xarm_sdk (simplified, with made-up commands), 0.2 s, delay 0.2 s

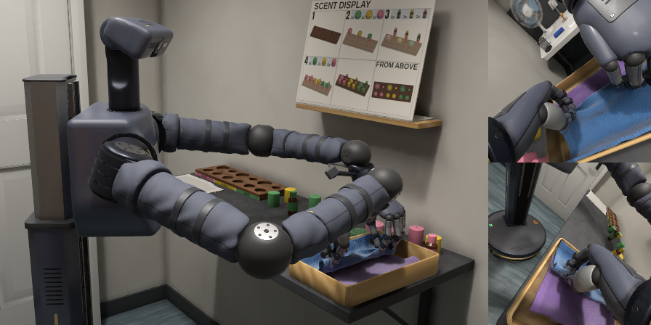R 513 -169 857, 0 0 -100, -53 85 0, 0, tips 16 43 122, 22 59 126, 5 58 124, -13 53 122, -27 55 110. L 642 -87 856, 0 0 -100, -53 85 0, 1, tips 16 -42 122, 21 -58 126, 4 -59 124, -13 -54 122, -28 -55 109. Base. Camera 221 -1248 1342, 8 97 -24, 100 -8 1
right.set_servo_cartesian([512.9, -168.6, 857.0, 179.8, 0.1, -147.9])
right.set_gripper_position(0)
right.move_thumb(16.2, 43.5, 122.4)
right.move_index(21.8, 59.2, 125.6)
right.move_middle(4.6, 57.8, 124.5)
right.move_ring(-12.6, 53.4, 122.1)
right.move_little(-27.4, 55.1, 109.6)
left.set_servo_cartesian([641.9, -87.3, 856.4, 179.8, 0.0, -148.0])
left.set_gripper_position(12)
left.move_thumb(15.5, -42.3, 122.5)
left.move_index(21.2, -58.4, 125.6)
left.move_middle(3.6, -58.8, 124.4)
left.move_ring(-12.7, -53.7, 121.9)
left.move_little(-27.6, -55.2, 109.2)
base.move(0.0, 0.0, 0.0)

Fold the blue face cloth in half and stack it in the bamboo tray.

right.set_servo_cartesian([523.6, -184.7, 852.6, 179.9, 0.1, -147.9])
right.move_thumb(17.7, 57.5, 116.0)
right.move_index(20.5, 47.0, 121.4)
right.move_middle(4.7, 53.9, 122.6)
right.move_ring(-12.6, 54.0, 122.0)
right.move_little(-27.3, 55.1, 109.6)
left.set_servo_cartesian([652.0, -103.3, 851.6, 179.9, 0.0, -148.0])
left.set_gripper_position(0)
left.move_thumb(17.6, -58.0, 115.6)
left.move_index(20.3, -45.7, 120.7)
left.move_middle(4.2, -55.1, 122.6)
left.move_little(-27.6, -55.2, 109.3)
